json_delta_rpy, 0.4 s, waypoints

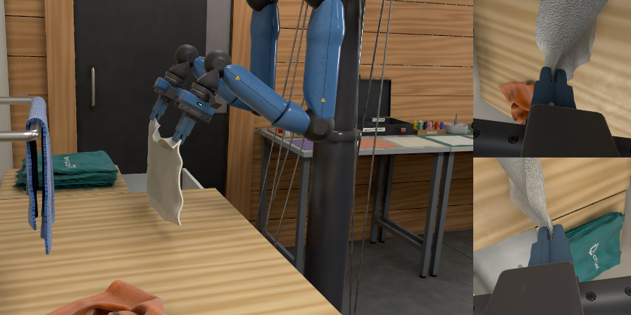R 444 -190 1093, 46 0 -89, 89 0 46, 4. L 443 153 1092, 46 0 -89, -89 -1 -46, 5. Base. Camera 768 1541 1384, -32 -92 -23, -95 32 4

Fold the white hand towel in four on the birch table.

{"right": {"position": {"x": -55.6, "y": 0.5, "z": -4.0}, "rotation": {"roll": -0.1, "pitch": -3.1, "yaw": 0.5}, "grip": 0.00}, "left": {"position": {"x": -55.4, "y": 4.7, "z": -3.8}, "rotation": {"roll": 0.0, "pitch": -3.4, "yaw": 0.0}, "grip": 0.00}, "base": {"forward": 0.1, "left": -0.2, "turn_left": 0.0}}
